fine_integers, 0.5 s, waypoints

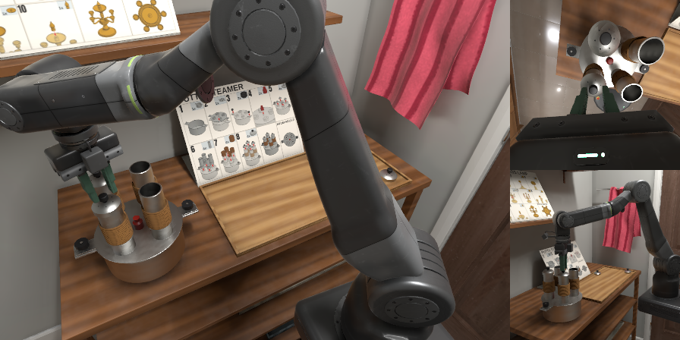R 413 449 279, 0 0 -100, 45 -89 1, 27. Base. Camera -124 322 703, 73 -27 -63, -35 -94 -1
41344,44856,27883,30510,7270,53,2725,0,0,0

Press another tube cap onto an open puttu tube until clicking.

44807,35964,29289,30520,7262,65,2966,15,-7,0
